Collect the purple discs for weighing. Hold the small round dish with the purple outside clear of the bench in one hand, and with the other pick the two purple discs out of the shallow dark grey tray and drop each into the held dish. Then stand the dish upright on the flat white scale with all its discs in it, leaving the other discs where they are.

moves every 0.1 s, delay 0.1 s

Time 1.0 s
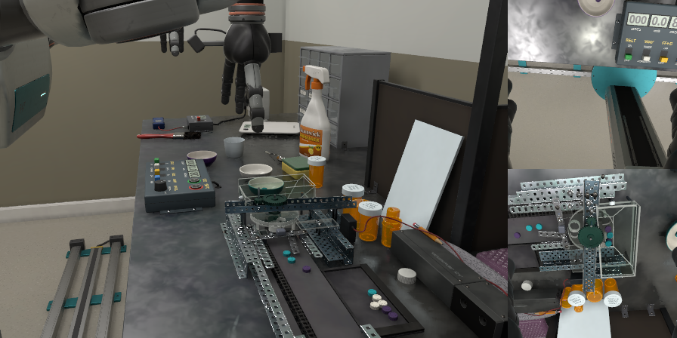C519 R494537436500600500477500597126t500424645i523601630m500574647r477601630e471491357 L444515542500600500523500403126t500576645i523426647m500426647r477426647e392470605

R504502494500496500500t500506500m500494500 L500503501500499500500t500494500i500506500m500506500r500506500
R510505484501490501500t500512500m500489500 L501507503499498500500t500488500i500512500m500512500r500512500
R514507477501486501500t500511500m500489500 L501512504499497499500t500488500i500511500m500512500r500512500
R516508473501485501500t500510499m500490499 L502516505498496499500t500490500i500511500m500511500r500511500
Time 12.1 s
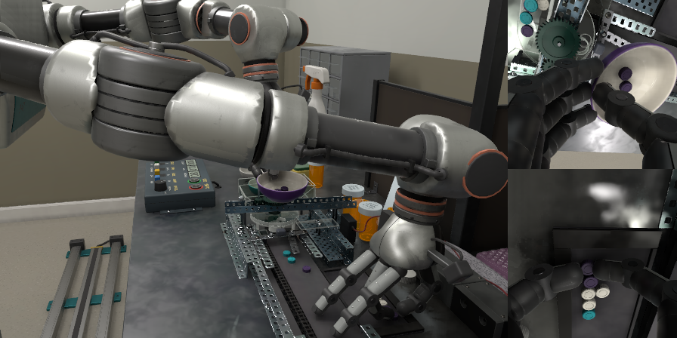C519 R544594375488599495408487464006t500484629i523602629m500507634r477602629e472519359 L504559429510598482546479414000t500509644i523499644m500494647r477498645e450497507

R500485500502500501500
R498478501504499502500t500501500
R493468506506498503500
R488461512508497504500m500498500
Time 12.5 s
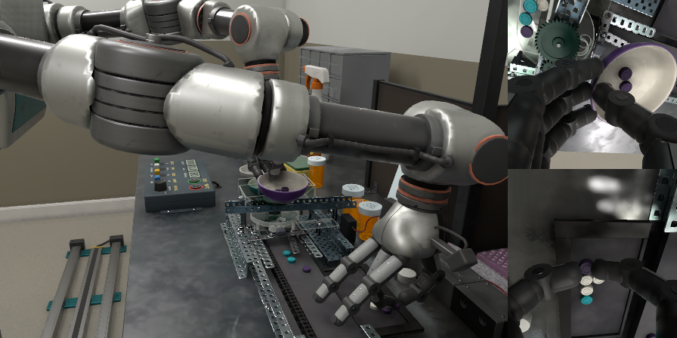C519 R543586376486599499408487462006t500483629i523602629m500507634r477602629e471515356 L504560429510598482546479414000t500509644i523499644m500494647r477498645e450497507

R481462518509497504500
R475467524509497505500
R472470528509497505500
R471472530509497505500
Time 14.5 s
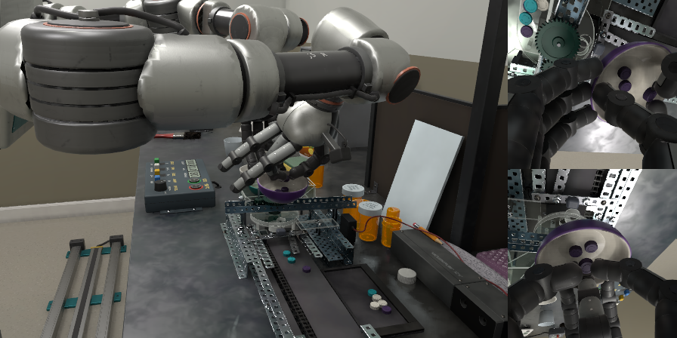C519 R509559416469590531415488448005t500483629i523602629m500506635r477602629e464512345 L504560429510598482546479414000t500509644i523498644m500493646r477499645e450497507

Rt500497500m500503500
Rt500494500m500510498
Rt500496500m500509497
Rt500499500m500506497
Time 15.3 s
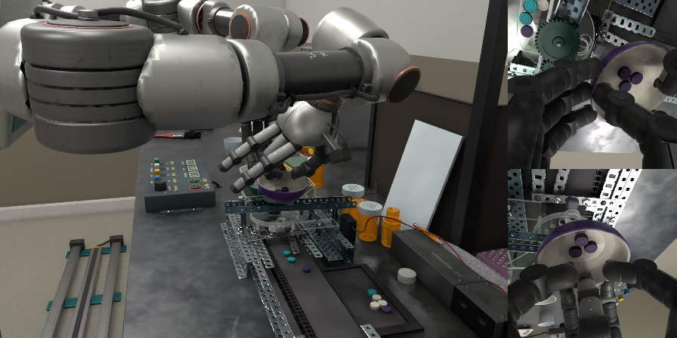C519 R510559415469590530415488448016t500481629i523602629m500515631r477602629e464511344 L504560429510598482546479414000t500509644i523498644m500493646r477499645e450497507

R521496463492496495500
R526503460491496494500
R529517464490496494500
R530529470490495494500
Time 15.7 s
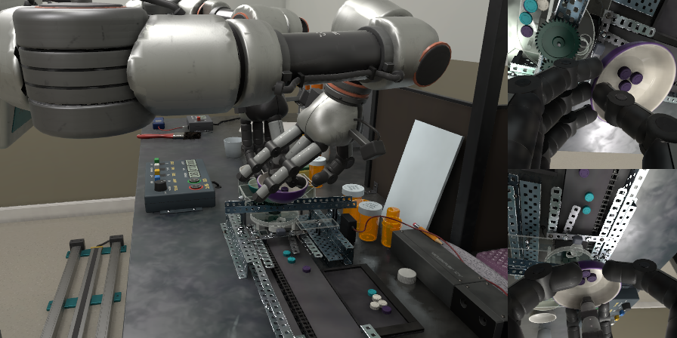C519 R520559399475595518418489445014t500483629i523602629m500515631r477602629e465509345 L504559429510598482546479414000t500509644i523498644m500493646r477499645e450497507

R530535473490495493500
R530537474490496493500
R529537474490496493500
R528536475490496493500
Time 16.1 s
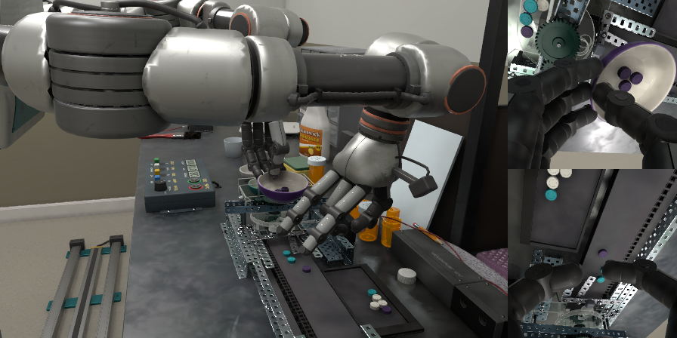C519 R533574387482598503421488441014t500483629i523602629m500515631r477602629e469512351 L504560429510598482546479414000t500509644i523498644m500493646r477499645e450497507

R523529480492497494500
R517521486494498496500
R509511493
R502504498499499498500 Lr500506496
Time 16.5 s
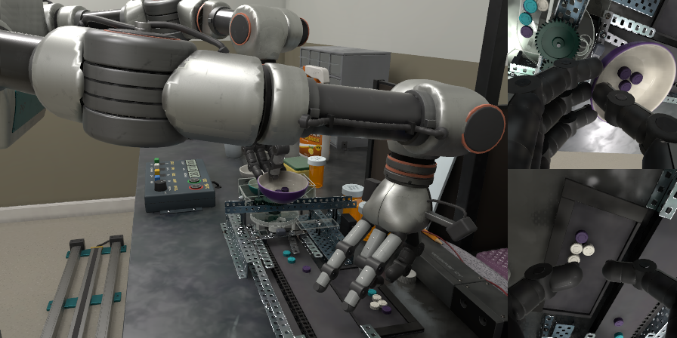C519 R542585379488599493422486439014t500483629i523602629m500515631r477602629e471515357 L504560429510598482546479414000t500509644i523498644m500493646r477499645e450497507

hold
R500500500
R501502500499502500500
R501510500499508500500
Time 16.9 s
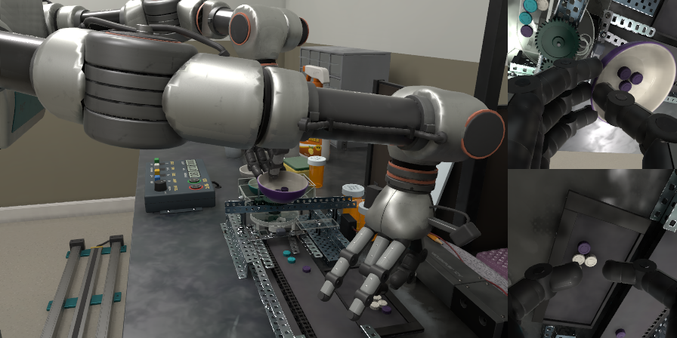C519 R543586378490599492422487439014t500483629i523602629m500515631r477602629e471515356 L504559429510598482546479414000t500509644i523498644m500493646r477499644e450497507

R500516500500513500500
R500515500500509500500
R500512500500504499500
R500510500
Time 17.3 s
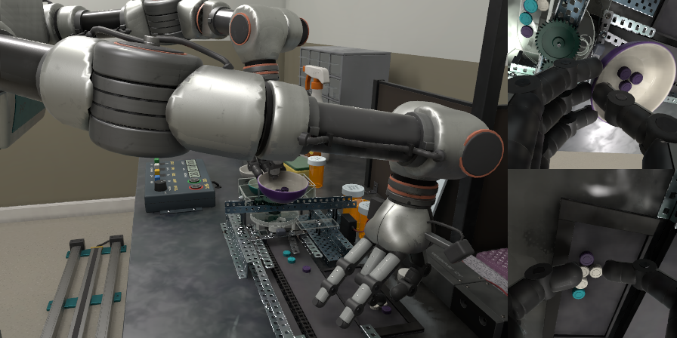C519 R543592378489599493415487449014t500483629i523602629m500515631r477602629e471518358 L504560429510598482546479414000t500509644i523498644m500493646r477499644e450497507

R499509500500500500500
hold
hold
R500502500
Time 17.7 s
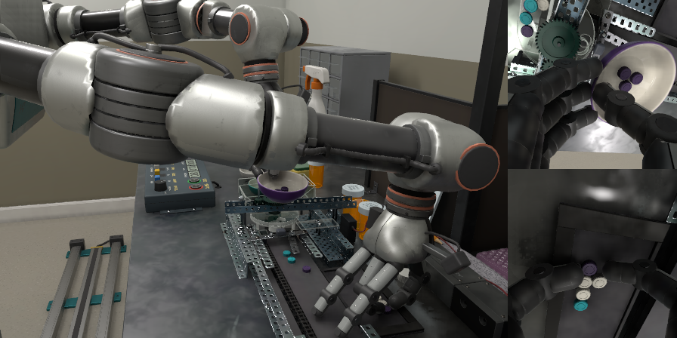C519 R543594379489599493414487450012t500485628i523602629m500514632r477602629e471519358 L504559429510598482546479414000t500509644i523498644m500493646r477499644e450497507

Rm500498501
R500502500
Rm500497501
hold
Rm500497501
hold
Rm500497501 Li500505498m500512495r500505498
hold
Rm500497500
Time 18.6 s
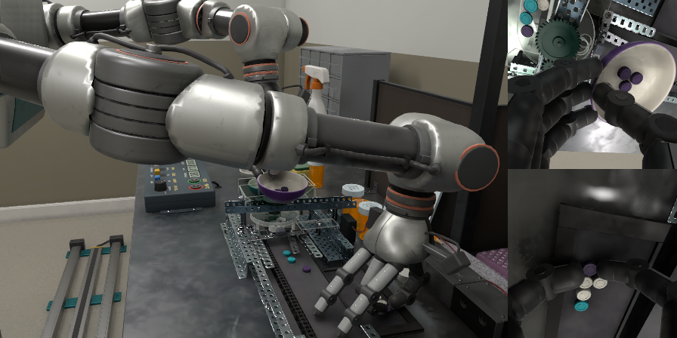C519 R543594379489599493414487450007t500485628i523602629m500510633r477602629e471519358 L504559429510598482546479414000t500509644i523498644m500493647r477499644e450497507

Rm500497500
Rm500497500
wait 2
R500497500
R500491500
R500482501502500501500
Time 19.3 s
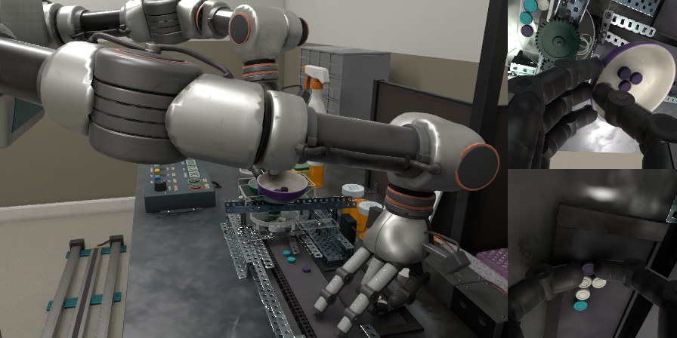C519 R543593378489599493414487450006t500484629i523602629m500508634r477602629e471518358 L504560429510598482546479414000t500509644i523499644m500493647r477499645e450497507

R497473502504501503500
R491463508507501504500
R484457515510501505500
R476460523511501506500
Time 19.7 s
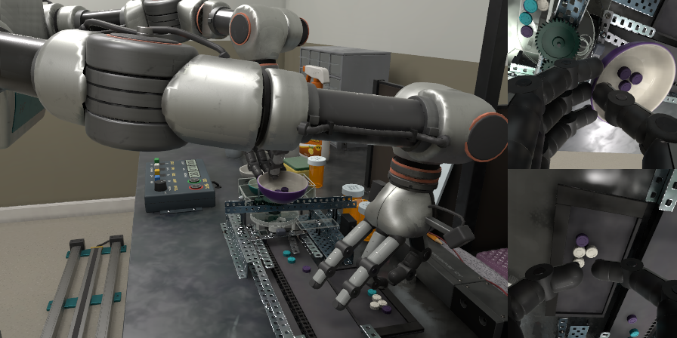C519 R540580381485599501414488450005t500484629i523602629m500507633r477602629e470513353 L504560429510598482546479414000t500509644i523499644m500493647r477499645e450497507

R470465528510501506500e491489483
R468468530510501506500
R468469531510500506500
R468473532510500507500
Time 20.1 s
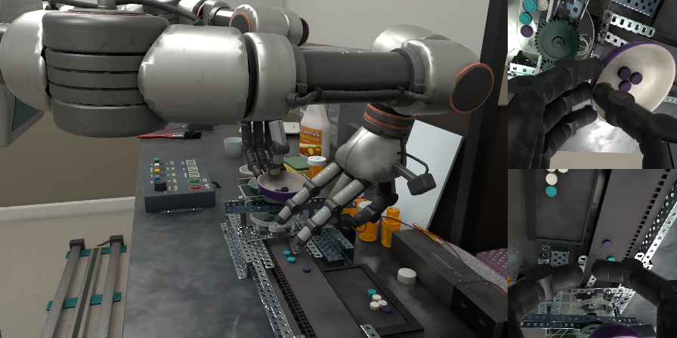C519 R527564394478596516414489450005t500484629i523602629m500507633r477602629e465509346 L504559429510598482546479414000t500509644i523499644m500493647r477499645e450497507

R469479533510501507500
R473490534508501505500
R478501534506500504500
R483507531504500503500
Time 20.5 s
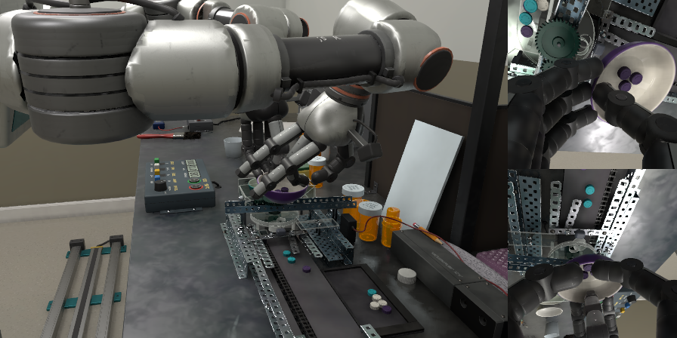C519 R514557408471592527415488449005t500484629i523602629m500507633r477602629e464511344 L504560429510598482546479414000t500509644i523499644m500493647r477499645e450497507

R486509525503500502500
R492505514
hold
hold
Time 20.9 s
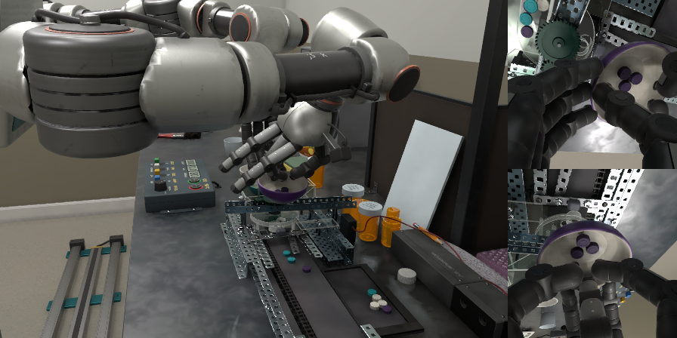C519 R509559417469590530415488449005t500484629i523602629m500507633r477602629e464513345 L504560429510598482546479414000t500509644i523499644m500493647r477499645e450497507

R500501500
hold
hold
R507496487498499499500m500507497
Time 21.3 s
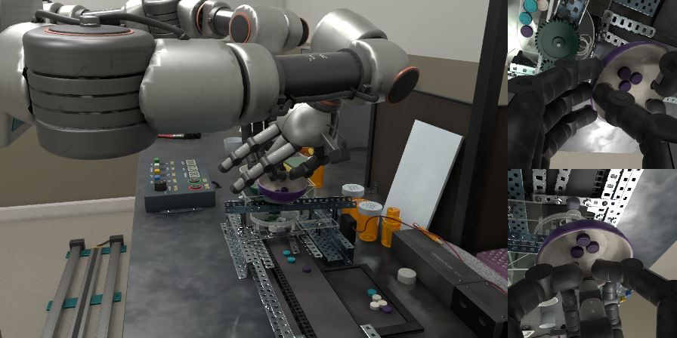C519 R509560417469590530415488449005t500484629i523602629m500507633r477602629e464513345 L504560429510598482546479414000t500509644i523499644m500493647r477499645e450497507

R515492472495499497500
R521494462492500496500
R525499459490499495500
R528513463490499494500
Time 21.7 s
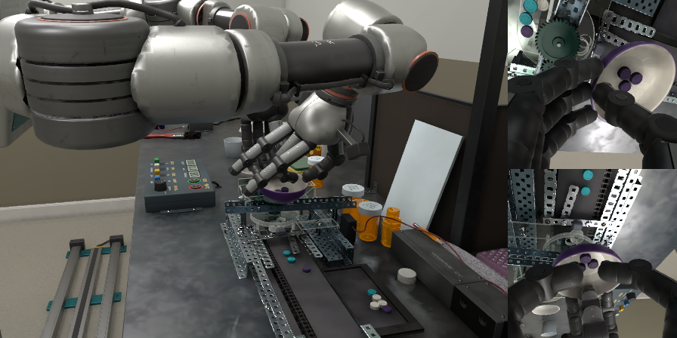C519 R517558404473594522415488449011t500484629i523602629m500513630r477602629e464510344 L504559429510598482546479414000t500509644i523499644m500493647r477499645e450497507

R530527469490499494500
R530535472489499494500
R530537474489499494500
R530538475489499494500
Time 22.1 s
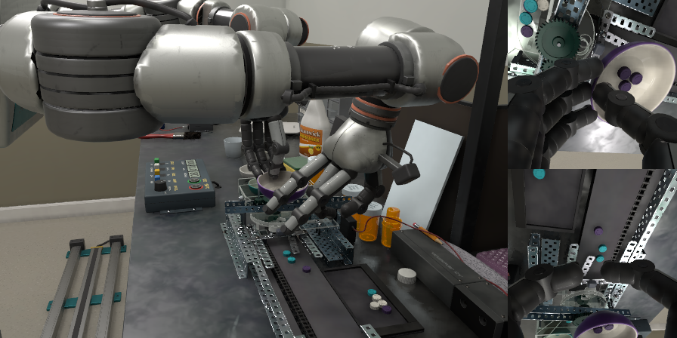C519 R530569390480598508415487449012t500484629i523602629m500514630r477602629e467512349 L504560429510598482546479414000t500509644i523499644m500493647r477499645e450497507

R528537475490499494500
R523530479492500495500
R518522485493500495500
R510512492
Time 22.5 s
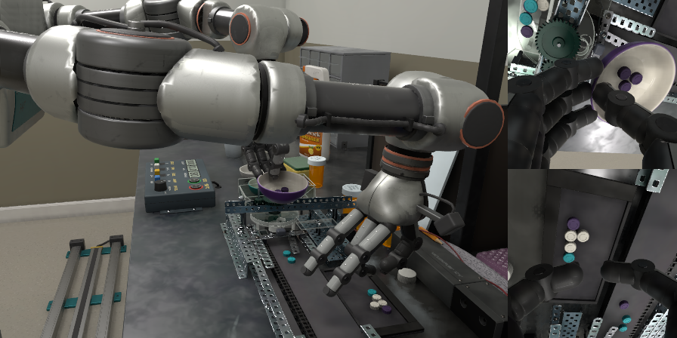C519 R541584380487599496414486450012t500484629i523602629m500514630r477602629e471515356 L504560429510598482546479414000t500509644i523499644m500493647r477499645e450497507

hold
hold
hold
R501510501
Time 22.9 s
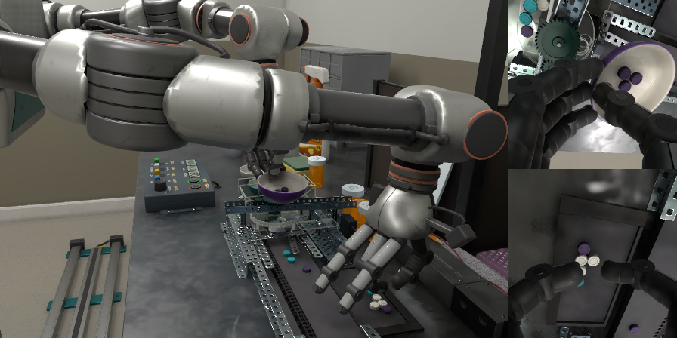C519 R543585378489599493414487450012t500484629i523602629m500514630r477602629e471515356 L504559429510598482546479414000t500509644i523499644m500493647r477499645e450497507

R501519502499500501500
R501517502
R500512501
R499510500 Lm500513494r500504498
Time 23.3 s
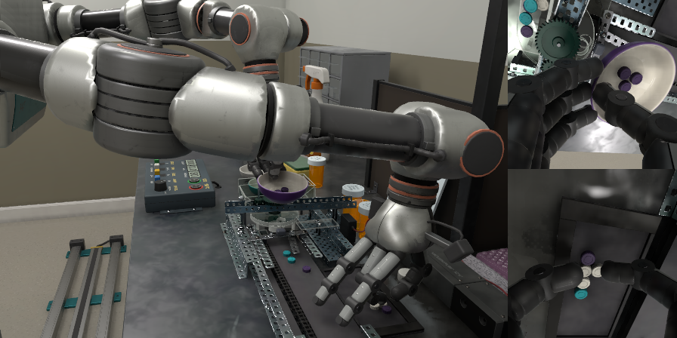C519 R543592379488599492415486450012t500484629i523602629m500514630r477602629e472519359 L504560429510598482546479414000t500509644i523499644m500493647r477499645e450497507

R500508500
R501504500
R500503500t500500501
hold
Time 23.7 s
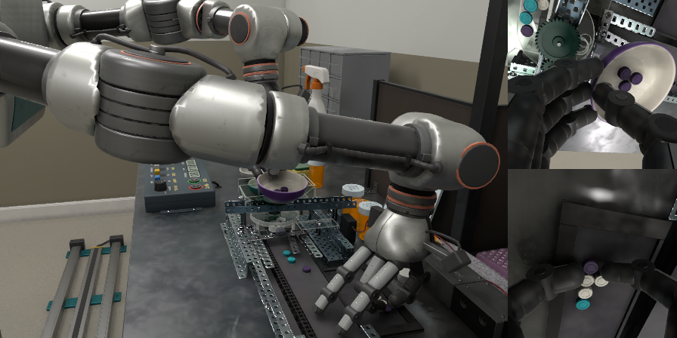C519 R543594379488599492414486450011t500485627i523602629m500514630r477602629e472520360 L504559429510598482546479414000t500509644i523499644m500494647r477499645e450497507

Rt500499502
Rm500497501
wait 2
R499502499500500501500m500497501
Rm500497501
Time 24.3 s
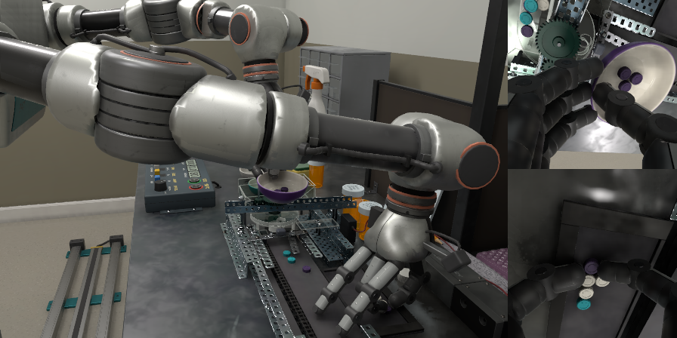C519 R543594379488599493414486450008t500485628i523602629m500511632r477602629e472520360 L504559429510598482546479414000t500509644i523499644m500494647r477499645e450497507

Rm500497501
Rm500497501
Rm500497501
Rm500497501
Rm500497500
Rm500496500
hold
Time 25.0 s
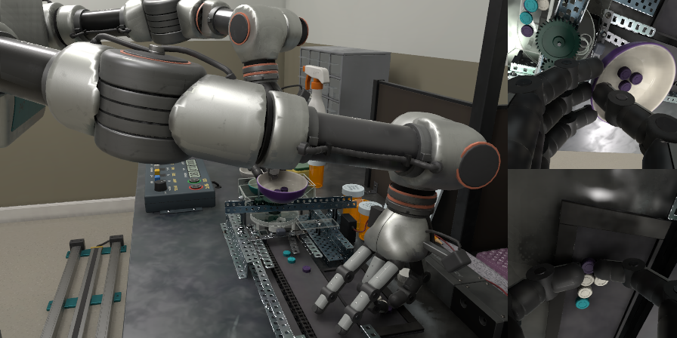C519 R543594379488599493414486450006t500484629i523602629m500508634r477602629e472520360 L504559429510598482546479414000t500509644i523499644m500494647r477499645e450497507

hold
R500500500
R500497500
R500492500
R500487500
R500484500
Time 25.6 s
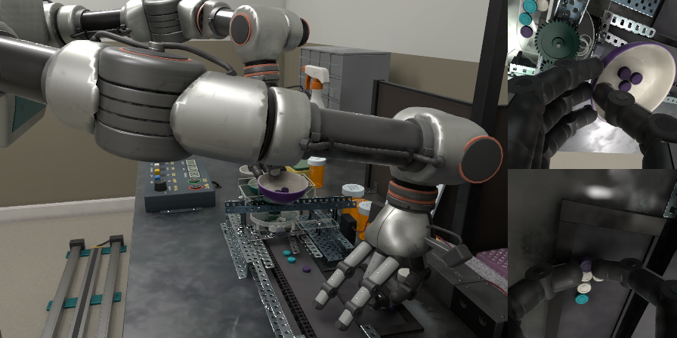C519 R543591379488599493414486450005t500483630i523602629m500507634r477602629e472518359 L504560429510598482546479414000t500509644i523499644m500494647r477499645e450497507

R500484500
R500490500
hold
hold
